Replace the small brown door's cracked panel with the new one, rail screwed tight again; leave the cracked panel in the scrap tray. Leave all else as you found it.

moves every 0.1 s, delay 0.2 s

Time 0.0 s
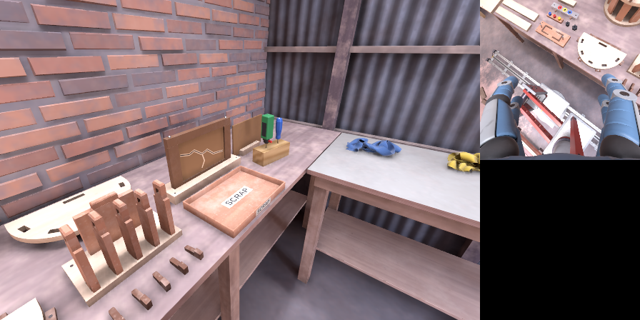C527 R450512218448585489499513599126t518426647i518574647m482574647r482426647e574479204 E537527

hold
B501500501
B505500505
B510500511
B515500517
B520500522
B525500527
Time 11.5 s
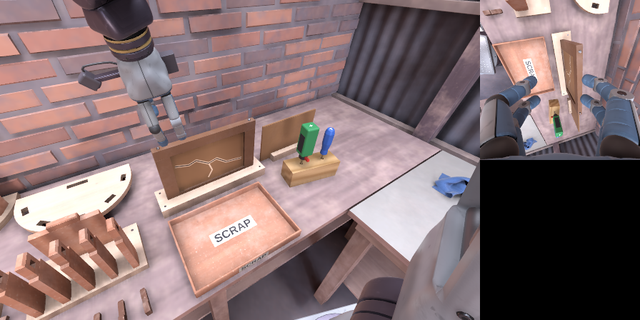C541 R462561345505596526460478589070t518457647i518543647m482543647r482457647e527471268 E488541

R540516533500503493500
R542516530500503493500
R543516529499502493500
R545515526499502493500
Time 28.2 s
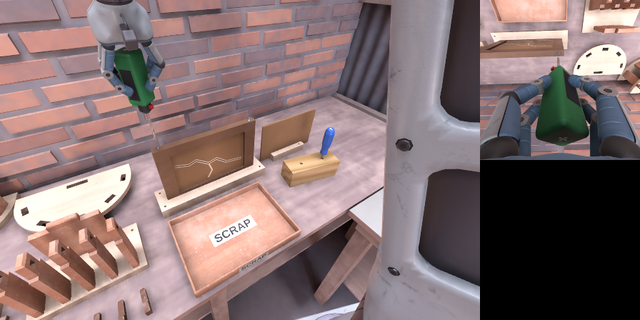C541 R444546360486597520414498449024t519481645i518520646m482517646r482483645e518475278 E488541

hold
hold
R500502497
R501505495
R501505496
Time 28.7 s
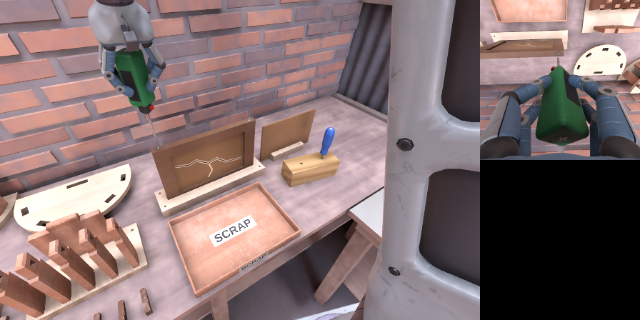C541 R444546360485597520414498449024t519481645i518520646m482517646r482483645e518475278 E488541

R500503498
R500502499
R500502500
R500503500
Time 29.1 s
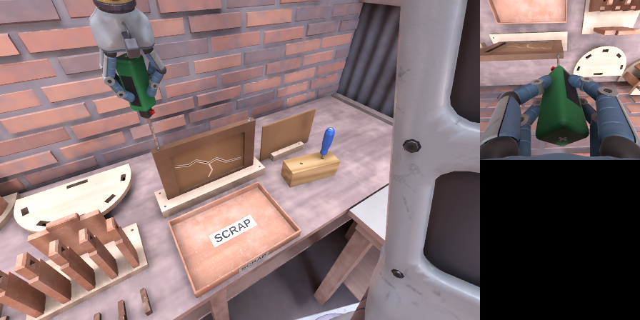C541 R444548359485597520414498449024t519481645i518520646m482517646r482483645e519474278 E488541

R500504500
R500505500
R500505500
R500505500
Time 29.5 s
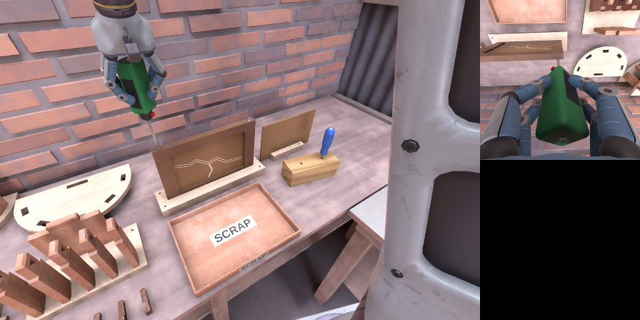C541 R444550359485597520414498449024t519481645i518520646m482517646r482483645e519475278 E488541

R500507500
hold
R500507500
hold
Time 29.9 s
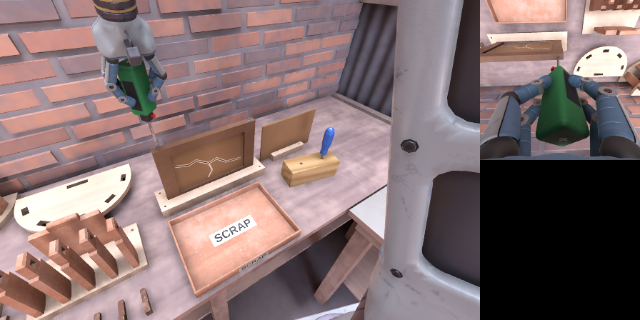C541 R444551359485597521414497449024t519481645i518520646m482517645r482483645e519475278 E488541

hold
hold
hold
hold
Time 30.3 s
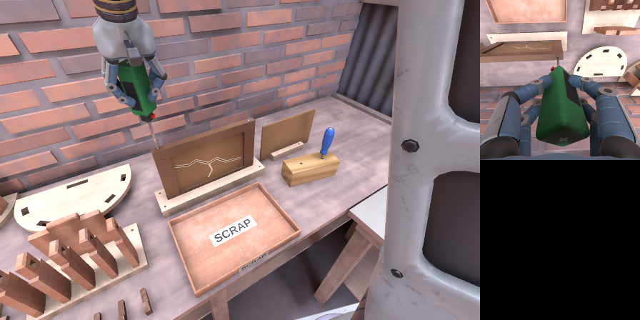C541 R444551359485597521414497449024t519481645i518520646m482517645r482483645e519475278 E488541

hold
hold
R500508500
hold
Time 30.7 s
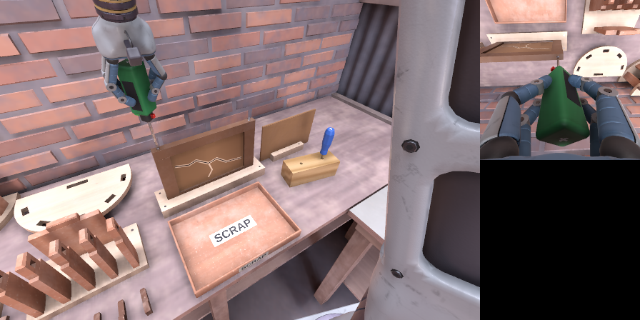C541 R444551359485597521414497449024t519481645i518520646m482517645r482483645e519475278 E488541

hold
R501508501
hold
R500508501
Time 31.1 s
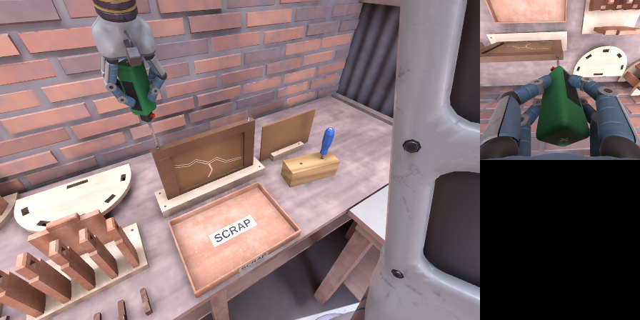C541 R444551359485597521414497449024t519481645i518520646m482517645r482483645e519475278 E488541

hold
R500508500
hold
hold
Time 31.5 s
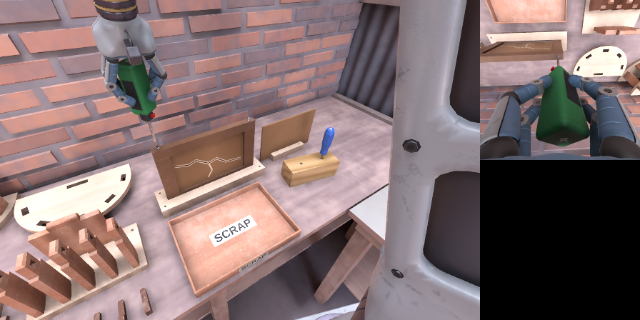C541 R444551359485597521414497449023t519481645i518520646m482517645r482483645e519475278 E488541

R500508501
hold
hold
R500508500
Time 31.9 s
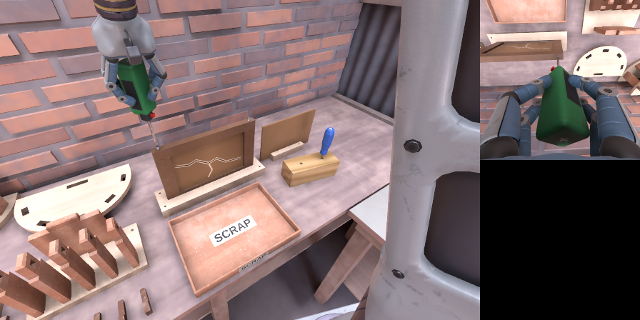C541 R444550359485597521414497449023t519481645i518520646m482517645r482483645e519474278 E488541

hold
hold
hold
R500508501
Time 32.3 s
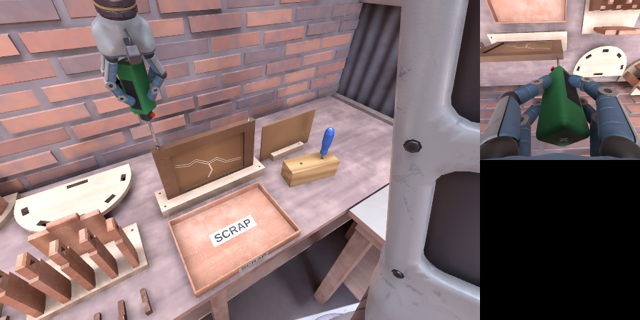C541 R444550359485597521414497449023t519481645i518520646m482517645r482483645e519474278 E488541

hold
hold
hold
hold
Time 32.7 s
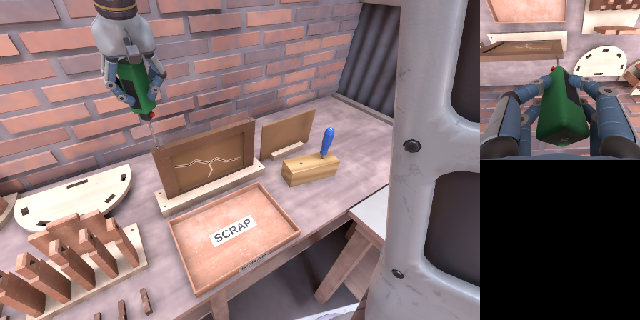C541 R444550359485597521414497449023t519481645i518520646m482517645r482483645e519475278 E488541

hold
hold
hold
hold
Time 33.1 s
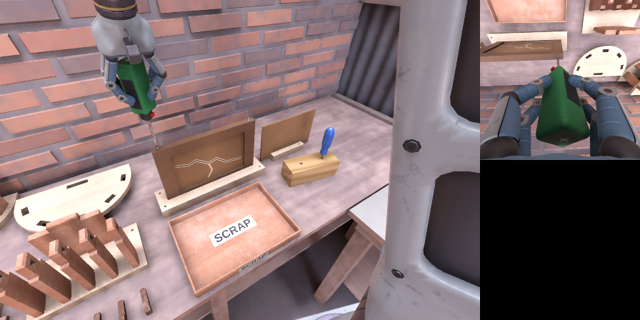C541 R444550359485597521414497449023t519481645i518520646m482517645r482483645e519475278 E488541

hold
hold
hold
hold
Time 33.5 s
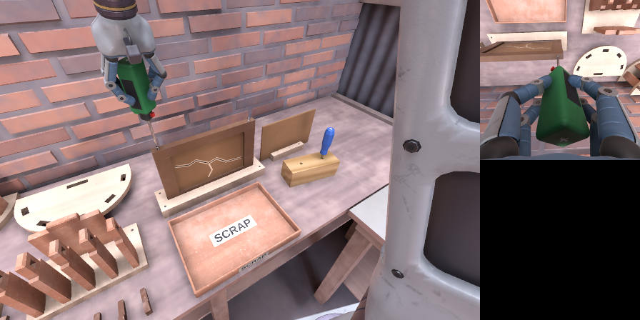C541 R444550359485597521414497449023t519481645i518520646m482517645r482483645e519475278 E488541

R501501501498499499500
R501495502
R502490503
R506486502500501500500
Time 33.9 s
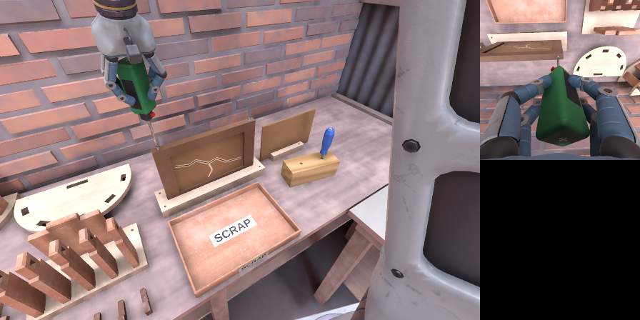C541 R444550359485597520414497449023t519481645i518520646m482517646r482483645e519475278 E488541

R517491505499503500500
R529496508499505500500
R541503511499508500500
R548508512499510500500
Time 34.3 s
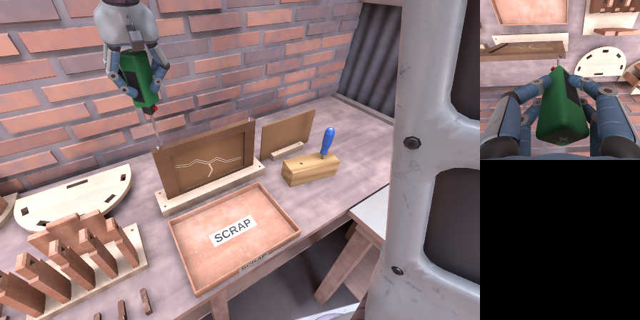C541 R447546360486597519414497450023t519481645i518520646m482517646r482483645e520474278 E488541

R550511513499511500500
R550512513500512499500
R550513513500514499500
R550514513499514499500
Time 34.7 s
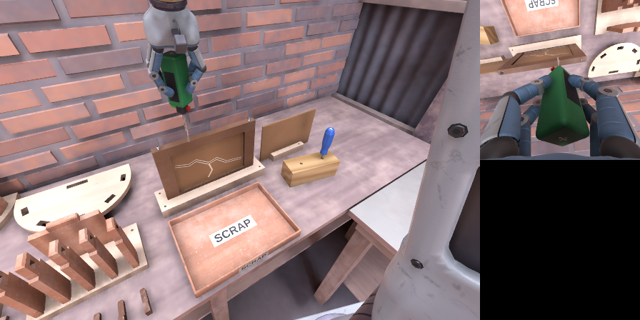C541 R466549365488597519408496462023t519481645i518520646m482517646r482483645e527472275 E488541

R549514514499514499500
R549514513500515499500
R549515513500515499500
R549516513500515499500
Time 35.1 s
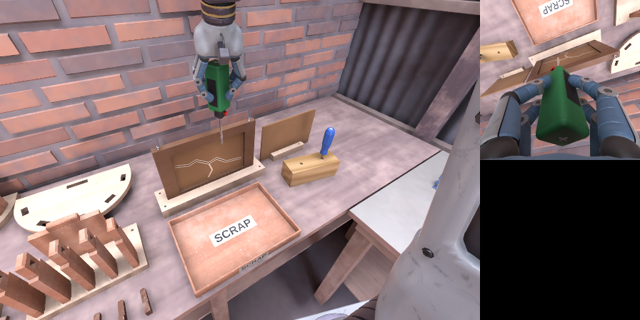C541 R488556371492598520402496481023t519481645i518520646m482517646r482483645e532472275 E488541

R549517514500515499500
R549517513501515500500
R548517513501515500500
R548518512501514499500
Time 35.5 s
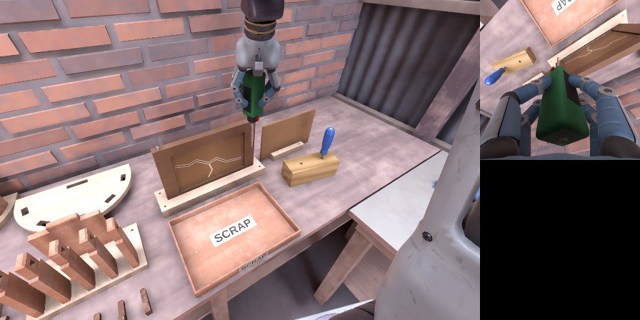C541 R509563377498598521400497503023t519481645i518520646m482517646r482483645e535472277 E488541

R548519513501513499500
R547519513501513499500
R546520513501512499500
R543522512501510500500
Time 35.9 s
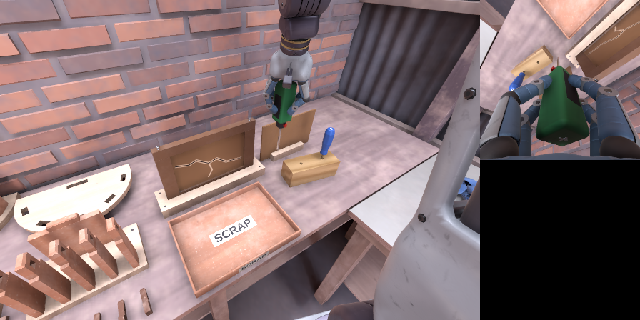C541 R530571383502598522403497524023t519481645i518520646m482517646r482483645e539473281 E488541

R536521509501508500500
R526520507501506499500
R513518504
R504517501
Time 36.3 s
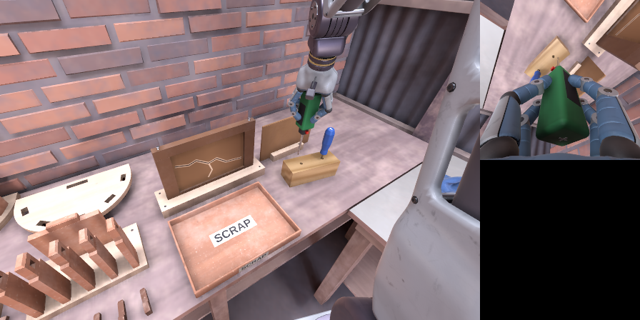C541 R548580388505597522408496538023t519481645i518520646m482517646r482483645e542475289 E488541

R500510499500500500500
hold
hold
hold
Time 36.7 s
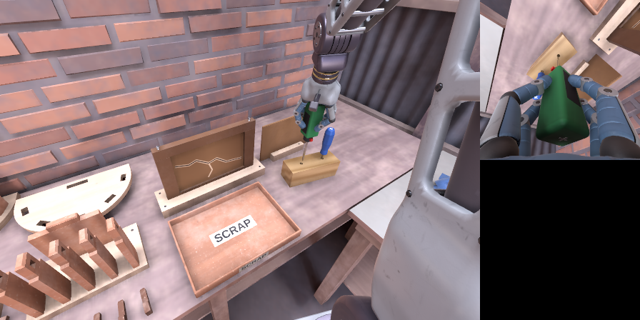C541 R551587389507597523409497541023t519481645i518520646m482517646r482483645e544477293 E488541

R499503501
R498506501
R498508501
R499508500
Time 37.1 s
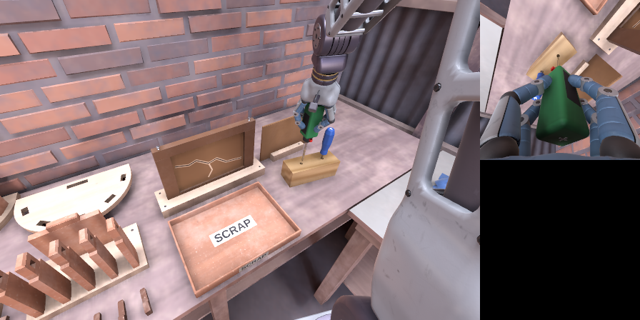C541 R551588389507597523409497541023t519481645i518520646m482517646r482483645e544477293 E488541

R500510500
R500511499
R500511500
R500511500
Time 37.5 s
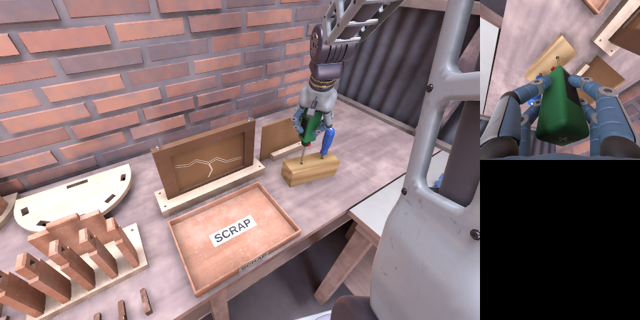C541 R551592389507597523409497541023t519481645i518520646m482517646r482483645e543478295 E488541

hold
R500502500
hold
hold
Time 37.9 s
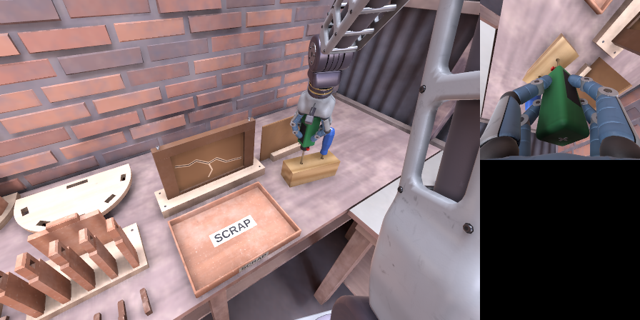C541 R551596389507597523409497541023t519481645i518520646m482517646r482483645e544479298 E488541

R500507499
R500516499
R500520500
R500516500501500501500
R500512500
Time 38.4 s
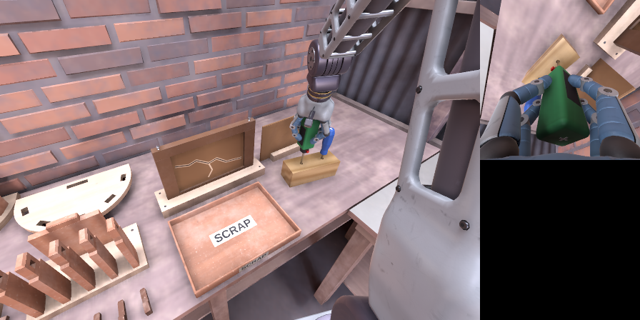C541 R551600389507597523409497541023t519481645i518520646m482517646r482483645e544480300 E488541

R500509500500500500500t499519492i500470486m500472486r500527487
R500506500t500507498i500489497m500489497r500510497
Rt500499500i500501500m500499500r500501500
Rm500501500r500499500
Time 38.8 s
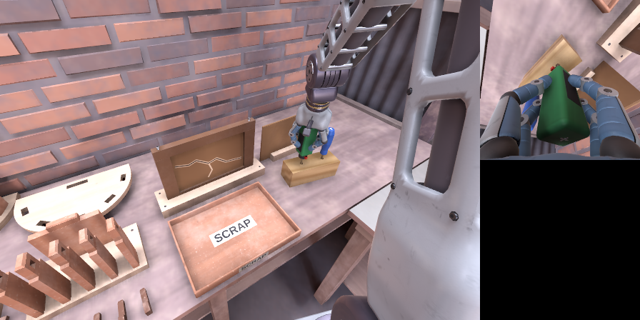C541 R551606389507597523409496541024t519481645i518520646m482517646r482483645e544481303 E488541

hold
Rt500500499i500500499
Rt500498500i500502500m500502500r500498500
Rt499493500i500507500m500509500r500492500
Rt499487501i500511500m500515500r500486501
Rt499488501i500509500m500512500r500487501
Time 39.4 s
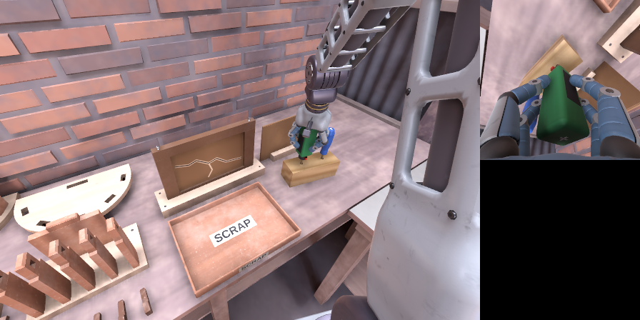C541 R551606389507597523409497541029t520478645i518523647m482520646r482480645e544481303 E488541

Rt500495501i500504500m500506500r500493501
Rt500501500m500501500r500498500
Rm500499500r500501500
R500498500
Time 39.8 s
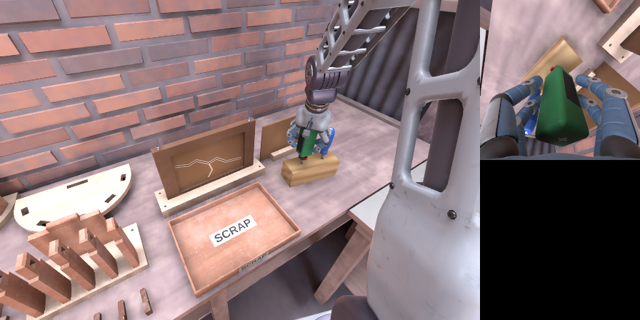C541 R551606389507597523409496541050t519466647i518533647m482533646r482467646e544482303 E488541

R500489500
R500477500
R500466500
R500460500t500501500i500498500m500499500r500501500
R498464500500501501500t500504500i500496500m500496500r500504500
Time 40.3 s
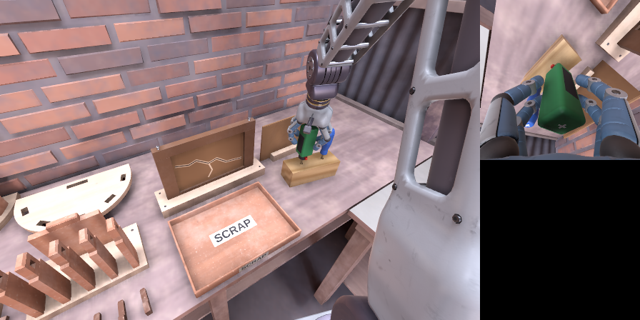C541 R551602389507597523409496541049t519468646i518532647m482532646r482468646e544480300 E488541

R495472499t500507499i500489498m500490498r500510498
R484480497498503503500t500501500i500499500m500499500r500501500
R472484496497505505500t500501500i500497500m500498500r500502500
R460489495497508507500i500502501m500502501r500498501
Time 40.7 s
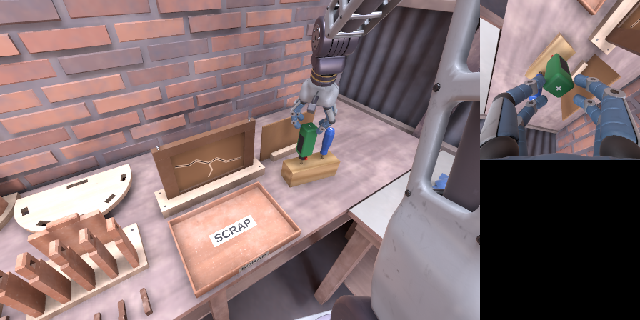C541 R550587389506597523409496542041t519471646i518528646m482528646r482472646e543477292 E488541

R452491493496510509500
R448493492495511510500
R448495493494512511500i500501500
R448497493493513511500
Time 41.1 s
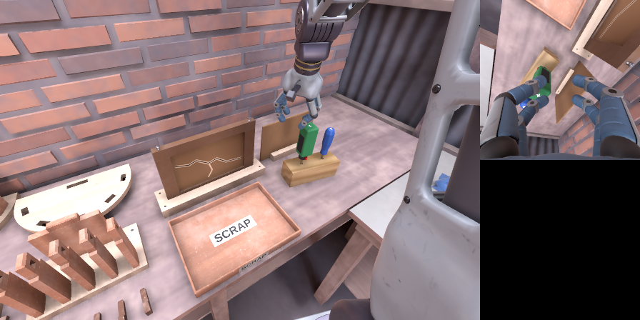C541 R534582386499598518415490551039t519472646i518527647m482528646r482473646e540476290 E488541

R449498493492513511500
R449500492492513511500
R449501492492513511500
R449502493492512510500
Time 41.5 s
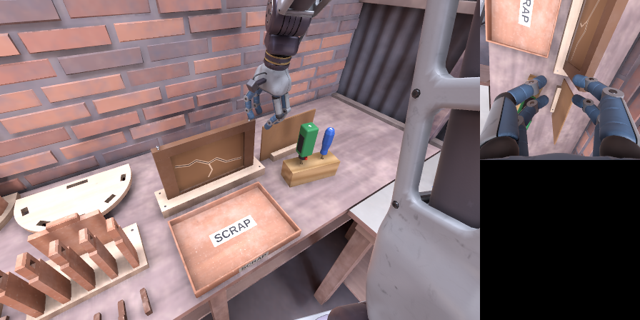C541 R512580383487599510428484568040t519472646i518528647m482528646r482472646e535476292 E488541

R449504493492511509500
R451507493492510508500
R456509493493508507500
R469513496496506505500
